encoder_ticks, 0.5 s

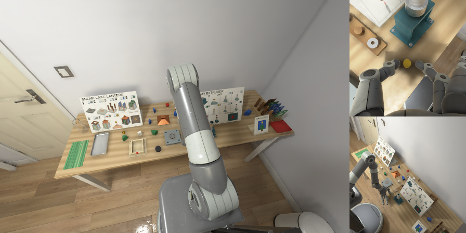R joints -7 51 -9 139 -154 40 -79, 444 -141 811, 32 -44 -84, -81 -59 0, 40, tips 0 -32 176, 30 125 157, 0 30 178, -30 124 157. Torso joints 833. Camera 15 140 1697, 62 -14 -77, -22 -98 0
1971,2624,1940,3635,295,2506,1150,40,0,-32,176,30,125,157,0,30,178,-30,124,157,833

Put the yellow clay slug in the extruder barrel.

1974,2633,1943,3631,288,2511,1153,29,0,-26,176,30,124,157,0,25,178,-30,124,157,833
